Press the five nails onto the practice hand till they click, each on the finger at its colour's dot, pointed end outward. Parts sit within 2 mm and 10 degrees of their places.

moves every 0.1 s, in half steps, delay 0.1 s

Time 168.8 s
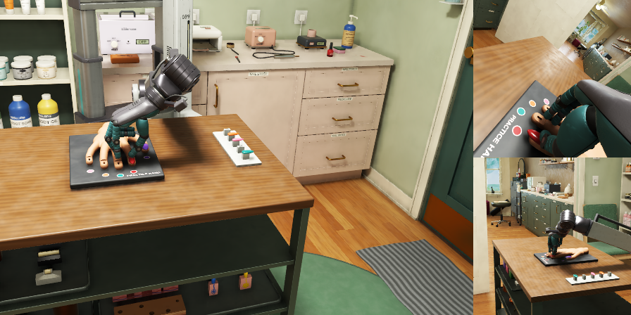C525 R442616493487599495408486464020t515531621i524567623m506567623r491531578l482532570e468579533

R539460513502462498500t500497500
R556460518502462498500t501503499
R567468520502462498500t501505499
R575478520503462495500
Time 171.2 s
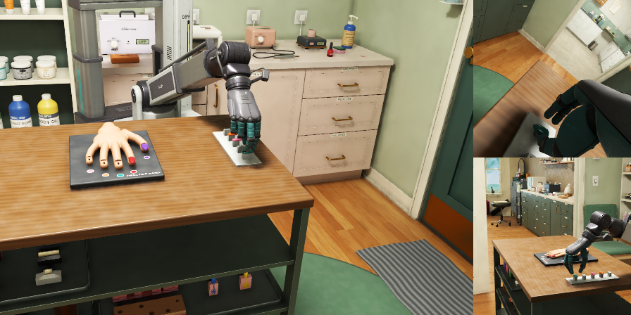C525 R516617515499600500529500404025t515528622i524567623m506567623r491531578l482532570e494577561

hold
hold
R498506498
R498514498500500498500
R498518498
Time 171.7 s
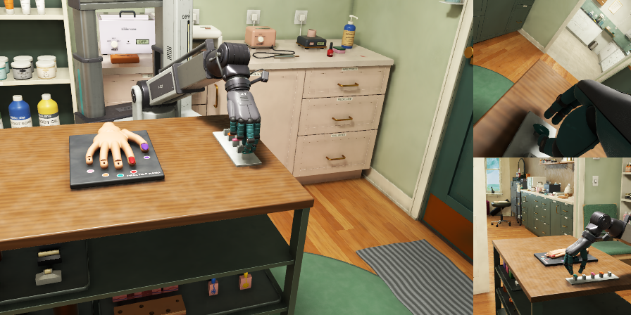C525 R515618515500600500529500404025t515528622i524567623m506567623r491531578l482532570e494577561

R500518498
R500514498
R500510498
hold
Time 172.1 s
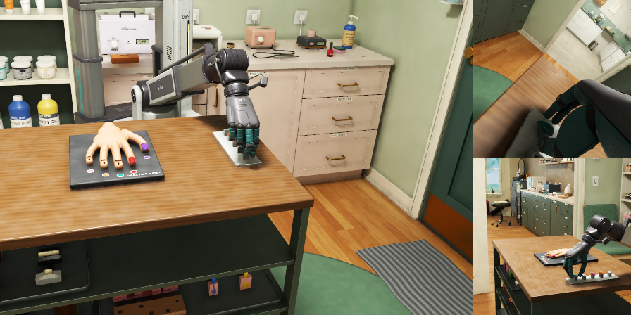C525 R515621515501600500529500404025t515528622i524567623m506567623r491531578l482532570e493581561

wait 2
R500502500
R500504500t500503500i500498500m500498500
Rt500506500i500495500m500494500
Rt500506500
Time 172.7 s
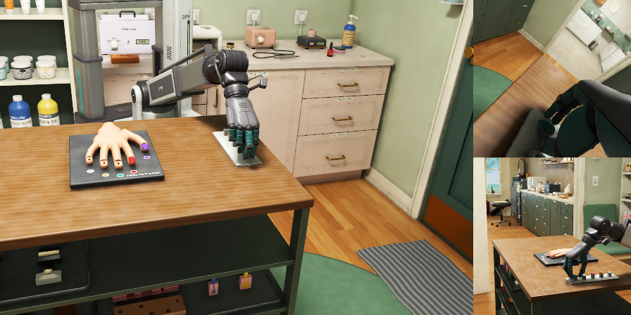C525 R515622515501600500529500404024t515528622i524567623m506567623r491531578l482532570e493581561

Rt500506499i500495499m500494499
Rt500505499i500495499m500494499
Rt500500499m500499500
Rt500504498i500501500m500499499
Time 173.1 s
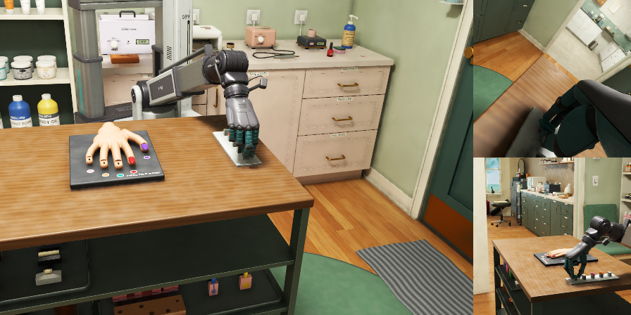C525 R515622515501600500529500404012t515533623i524561622m506560623r491531578l482532570e493581561

Rt501509497i499500500m500497498r500499496l501499498
Rt501511497i499499500m500496498l502499496
R502496498t501508497i499497499m500495498r500499496
R502492498i500496499r500499496l502500496
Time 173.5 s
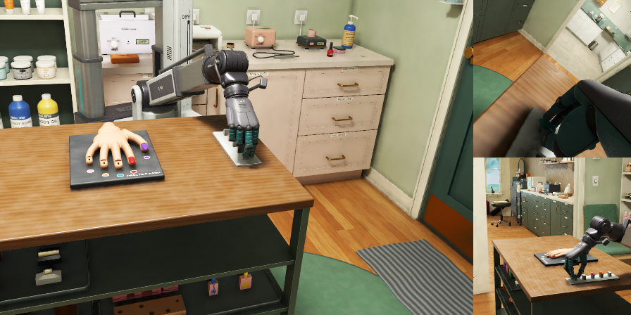C525 R515622515501600500529500404012t515535622i523562623m506561623r491531576l482531568e493581561

R500488498r500499496l501499496
R500484500t500507498r500499496l501499496
R500480500r500499496l501499496
R500480498r500499496l501500497
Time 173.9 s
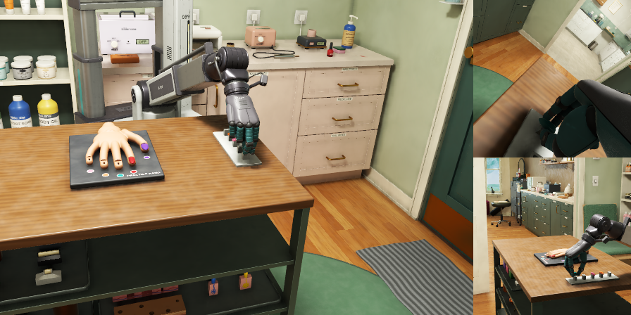C525 R515619515501600500529500404011t516535621i524561622m506561623r492529572l483530562e493579561

R500486498r500499496l500500498
Rr500499496l500500498
hold
Rr500500496l500501499
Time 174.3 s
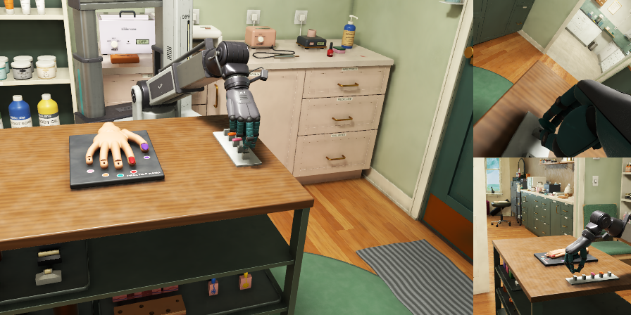C525 R515616515501600500529500404011t515535621i524561622m506561623r492528568l483530559e493577561

R498500498500502500500
R489492494500512500500
R478484490500522500500
R463482485500532500500
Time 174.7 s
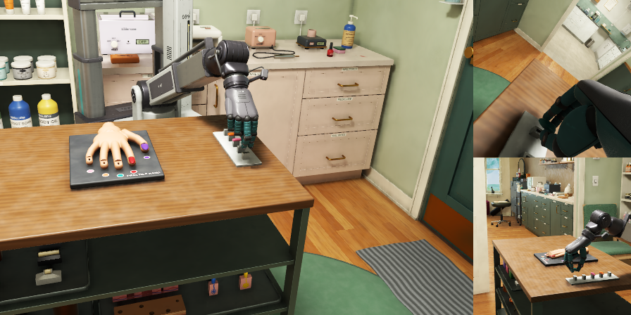C525 R513615514501600500523500403011t515535621i524561622m506561623r492528565l483531557e493576561

R448484481498536500500
R437486477498538500500
R430488475498538500500
R428490473498538500500
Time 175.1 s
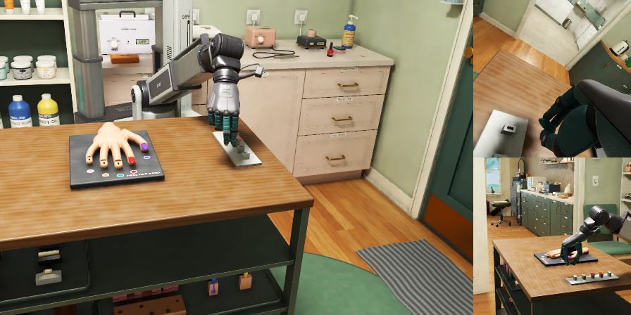C525 R502612510501600499497499400011t515535621i524561622m506561623r492528565l483531557e490573560

R428492473498538500500
R425494471498538500500
R426496473498538502500
R425496471498540502500
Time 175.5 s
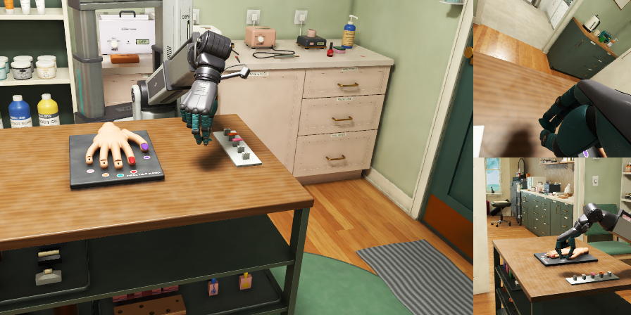C525 R486610504501600497469498405011t515535621i524561622m506561623r492528565l483531557e484572555

R428496473500540502500
R426498473500538502500
R428500473498538502500
R427500471498538502500
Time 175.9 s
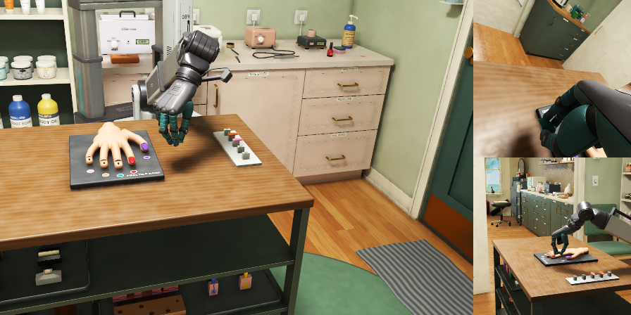C525 R469609499499600497443497418011t515535621i524561622m506561623r492528565l483531557e477571548

R427500471498538502500
R426502473498538502500
R428502473498538502500
R436504475498538502500
